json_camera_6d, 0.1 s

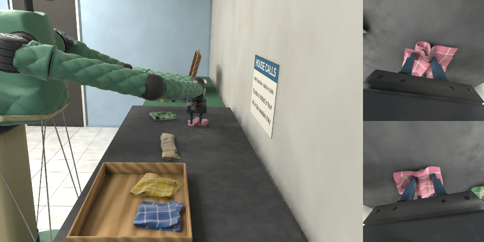R 84 7 1912, -2 86 52, -100 -3 1, 40. L 91 -17 1990, -3 100 5, 100 3 -2, 41. Base. Camera 1431, 2 -96 -29
{"right": {"position": [0.084, 0.007, 1.912], "rotation": [-0.025, 0.515, -0.857, -0.999, -0.033, 0.009], "gripper": 0.040}, "left": {"position": [0.091, -0.017, 1.990], "rotation": [0.019, -0.047, 0.999, 0.999, 0.030, -0.017], "gripper": 0.041}, "base": [0.000, 0.000, 0.000]}

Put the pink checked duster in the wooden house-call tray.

{"right": {"position": [0.088, 0.012, 1.912], "rotation": [-0.026, 0.513, -0.858, -0.999, -0.032, 0.011], "gripper": 0.035}, "left": {"position": [0.094, -0.010, 1.992], "rotation": [0.020, -0.041, 0.999, 0.999, 0.026, -0.019], "gripper": 0.036}, "base": [0.000, 0.000, 0.000]}
